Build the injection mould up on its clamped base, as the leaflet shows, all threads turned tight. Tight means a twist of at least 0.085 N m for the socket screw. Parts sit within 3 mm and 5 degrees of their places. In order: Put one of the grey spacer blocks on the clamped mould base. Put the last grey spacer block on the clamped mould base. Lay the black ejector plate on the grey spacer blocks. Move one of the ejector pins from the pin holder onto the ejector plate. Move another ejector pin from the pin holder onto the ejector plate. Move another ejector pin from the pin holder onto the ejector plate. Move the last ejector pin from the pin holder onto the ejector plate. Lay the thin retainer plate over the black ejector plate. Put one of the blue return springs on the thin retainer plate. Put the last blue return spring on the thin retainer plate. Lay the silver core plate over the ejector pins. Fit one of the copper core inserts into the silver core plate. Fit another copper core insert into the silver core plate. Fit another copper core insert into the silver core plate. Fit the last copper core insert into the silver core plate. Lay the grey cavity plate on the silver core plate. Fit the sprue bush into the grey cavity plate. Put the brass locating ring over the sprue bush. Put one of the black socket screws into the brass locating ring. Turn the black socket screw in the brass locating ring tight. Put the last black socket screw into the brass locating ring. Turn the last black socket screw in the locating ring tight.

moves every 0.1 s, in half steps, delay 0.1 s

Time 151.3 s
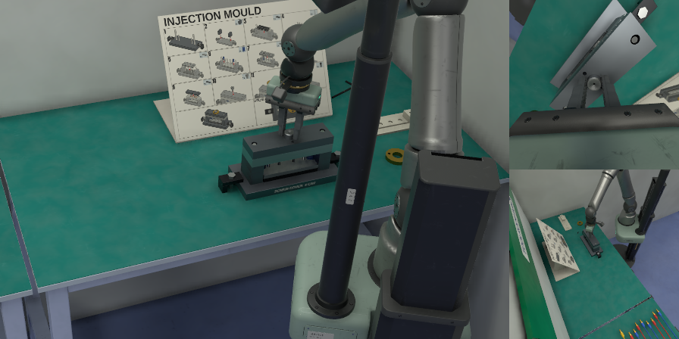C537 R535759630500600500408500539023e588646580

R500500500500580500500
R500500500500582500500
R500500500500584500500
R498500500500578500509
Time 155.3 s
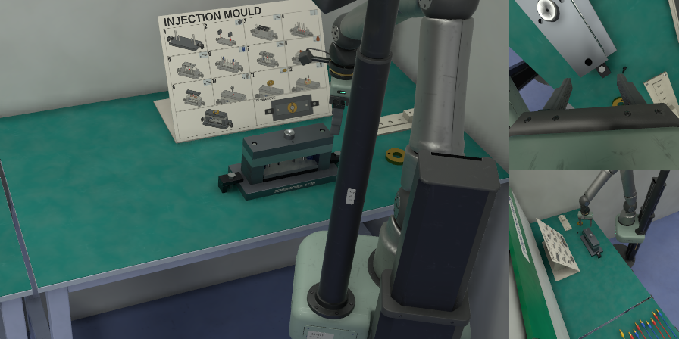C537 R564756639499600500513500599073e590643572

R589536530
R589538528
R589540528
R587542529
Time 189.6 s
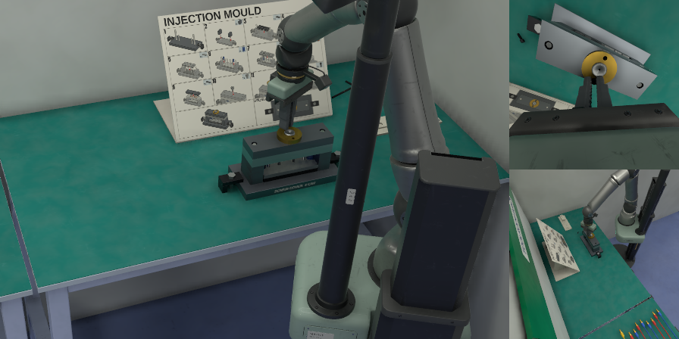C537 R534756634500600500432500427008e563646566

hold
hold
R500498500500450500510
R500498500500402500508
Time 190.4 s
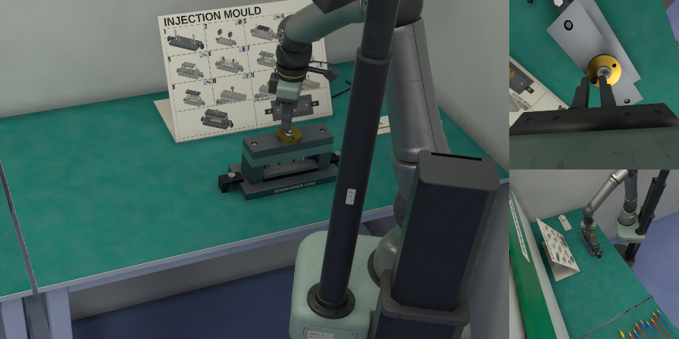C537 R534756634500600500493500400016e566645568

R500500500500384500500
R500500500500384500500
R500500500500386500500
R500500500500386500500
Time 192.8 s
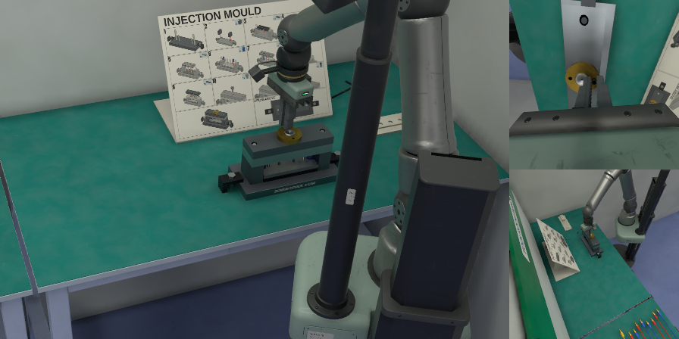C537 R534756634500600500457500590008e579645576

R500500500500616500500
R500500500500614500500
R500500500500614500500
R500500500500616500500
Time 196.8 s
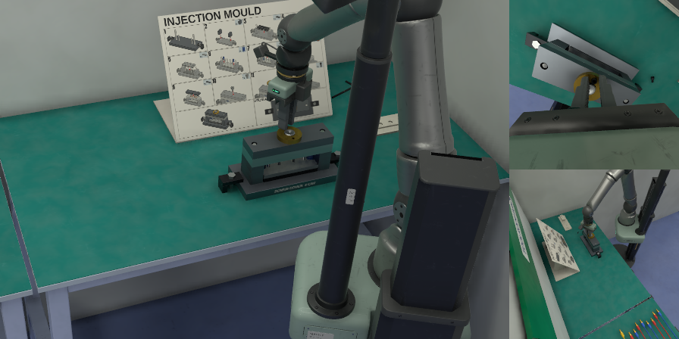C537 R533756634500600500548500588016e575645573

R500500500500382500500
R500500500500382500500
R500502500500382500500
R500502500500382500500
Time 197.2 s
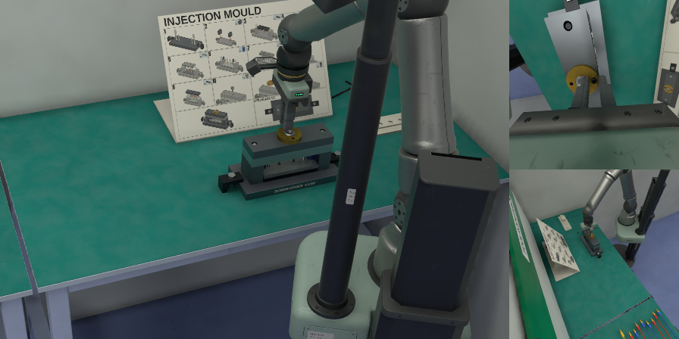C537 R534756634500600500462500592016e579645575

R500500500500382500500e509502507
R500500500500382500500
R500502500500382500500
R502502500500384500500
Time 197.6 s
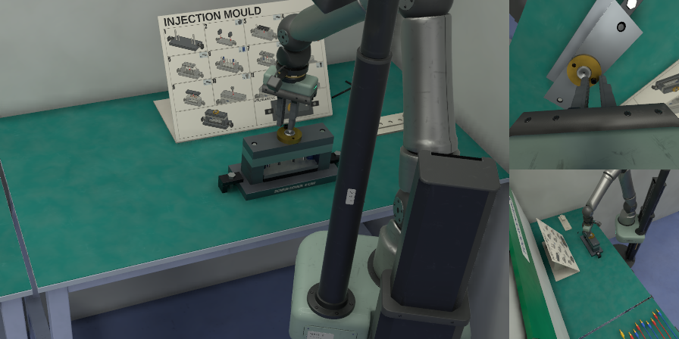C537 R533756634500600500404500528016e581646578

R500500500500400500500
R500500500500418500500
R500500500500430500484
R500500498500486500500e513502507
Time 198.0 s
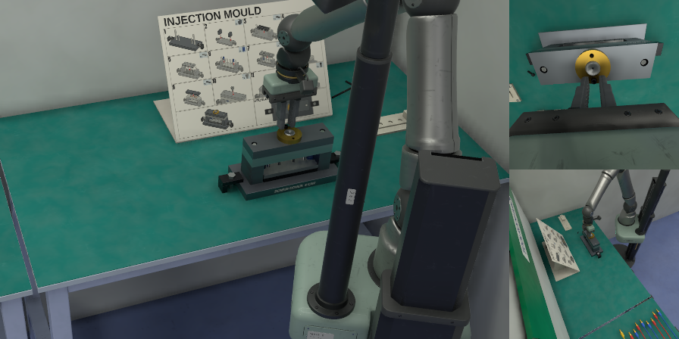C537 R534756634500600500411500454016e585646580

R500500500500562500500
R498500500500608500500
R498500500500618500500
R498500502500618500500
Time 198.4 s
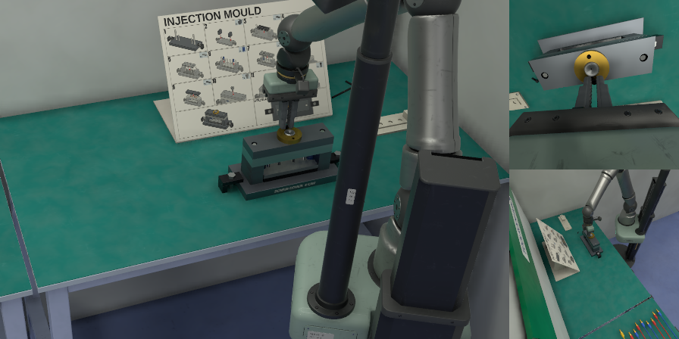C537 R534756634500600500402500482008e585646580

R500500502502620500500
R500500502502618500500
R500500502500618500500
R500500500500618500500
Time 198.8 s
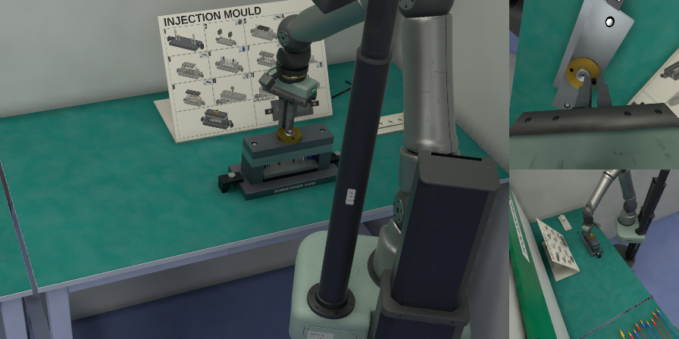C537 R533756634500600500425500566008e581646577

R500500500500618500500
R500500500500618500500
R500500500500618500500
R502500500500618500500
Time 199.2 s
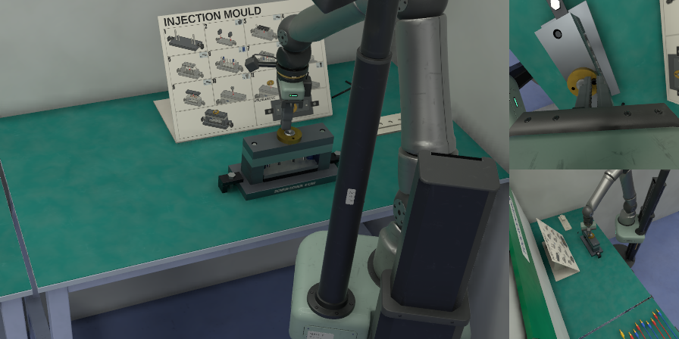C537 R533756634500600500504500600008e578645575

R502500500500620500500
R500500500500618500500
R500500498500618500500
R500500498500618500500
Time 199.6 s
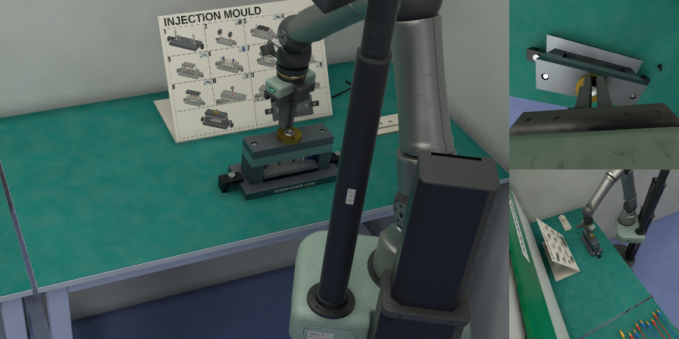C537 R534756635500600500581500559008e575645573

R500500498498618500500
R500500498498618500500
R500500498500618500500
R500500498500618500500
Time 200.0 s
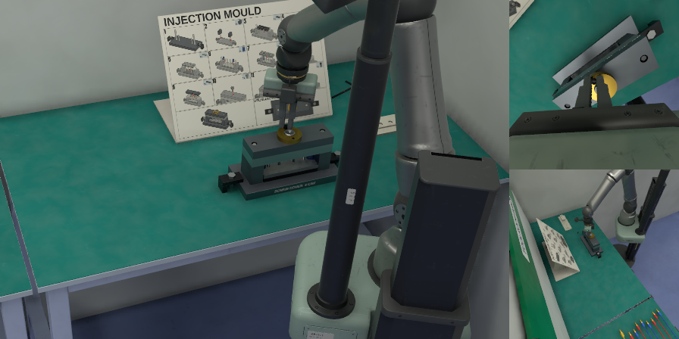C537 R534756635500600500597500474008e572645572

R498500498500618502500
R498500498500620502500
R498500498500618500500
R498500500500618500500
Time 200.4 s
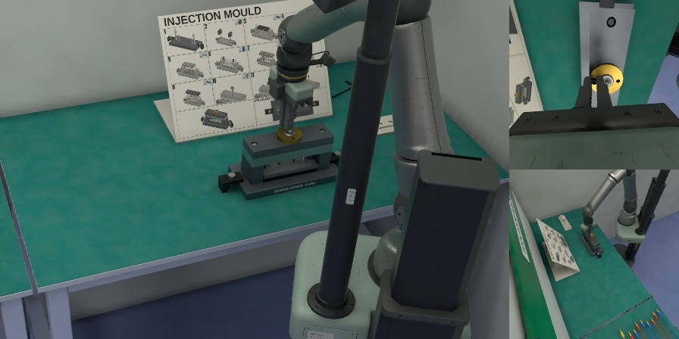C537 R534756634500600500539500408008e569645570

R498500500500618500500e479502488
R498500500500618502500
R498500500500618502500
R498500500500582500500
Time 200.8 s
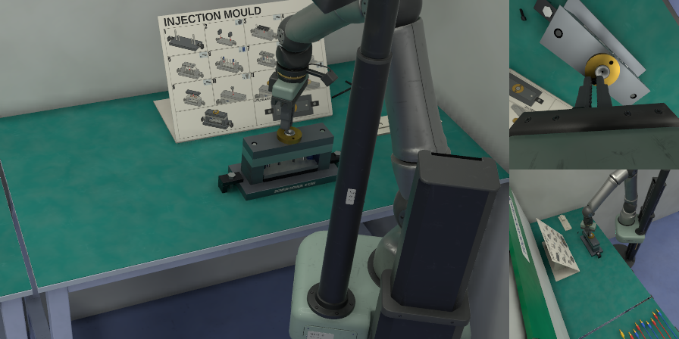C537 R534756634500600500453500412008e565646568

R498500500500534500500
hold
hold
R498498502500450500510
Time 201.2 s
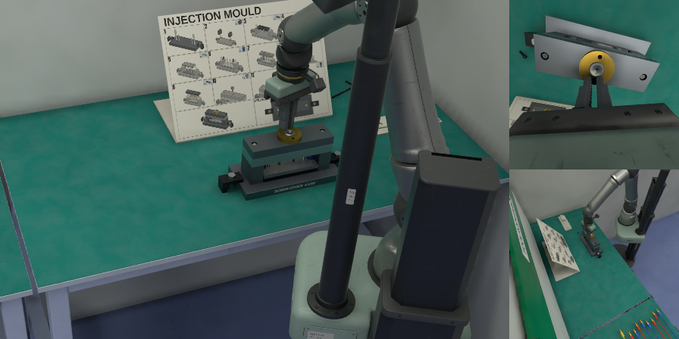C537 R534756634500600500424500435008e564646567

R498498500500402500508
R498498500500386500500
R502498500500384500500
R502498502500384502500
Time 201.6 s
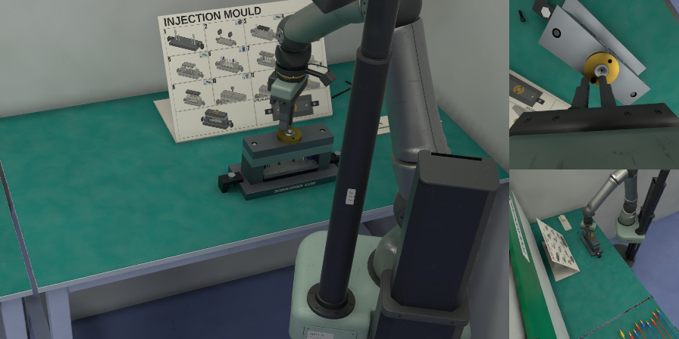C537 R533756634501600500471500404016e566645568

R500500500500386502500
R500500500500386500500
R500500500500384498500
R500500500500384500500
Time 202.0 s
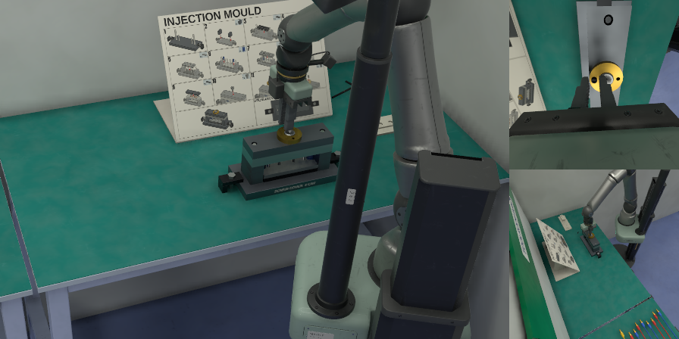C537 R534756634500600500555500416016e570645570

R500500500500384500500
R500500500500386500500
R500500500500386500500
R500500500500384500500
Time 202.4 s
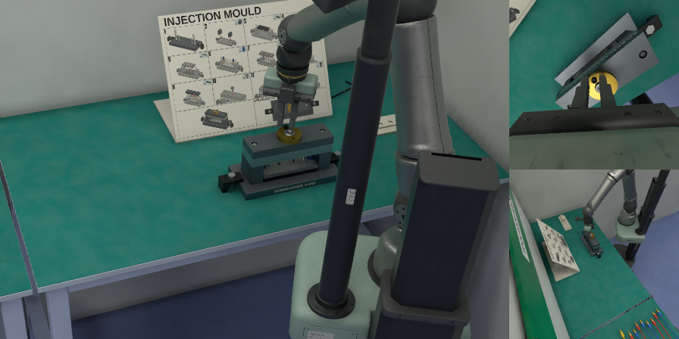C537 R533756634500600500599500488016e573645572

R500500500500384500500
R500500500500386498500
R500500500500386498500
R500500500500384500500
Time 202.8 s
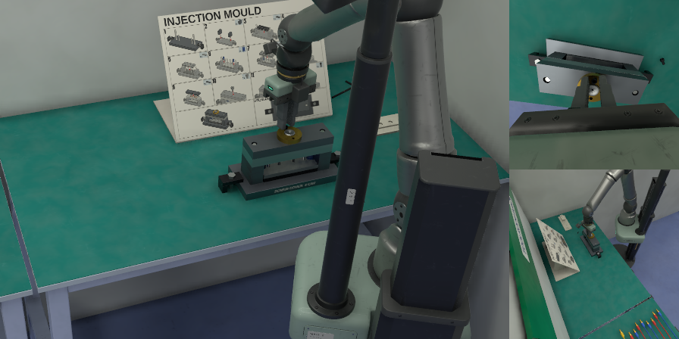C537 R534756634500600500573500568016e576645574

R500502500500384500500
R500502500500386500500e507502505
R500502500500386500500
R500500500500384500500
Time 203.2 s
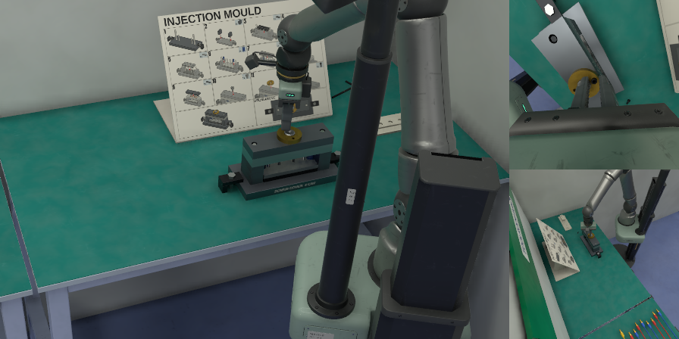C537 R533756634500600500494500600016e578645575

R500500500500384500500
R500500500500384500500
R500500500500400500484
R500500500500480500500
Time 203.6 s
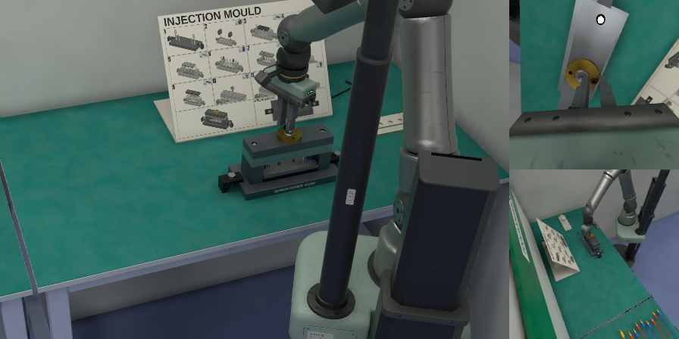C537 R533756634500600500420500560016e581646577

R500500500500564500500
R500500500500602500500
R500500500500608500500
R500500500500608500500
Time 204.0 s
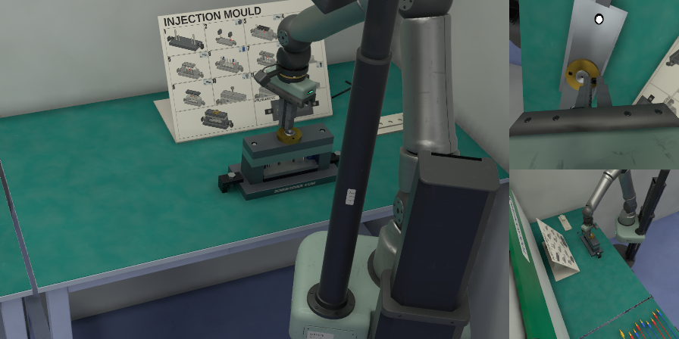C537 R534756634500600500437500577008e580646577

R500500500500608500500
R500500500500608500500
R500500500500608500500
R500500500500610500500
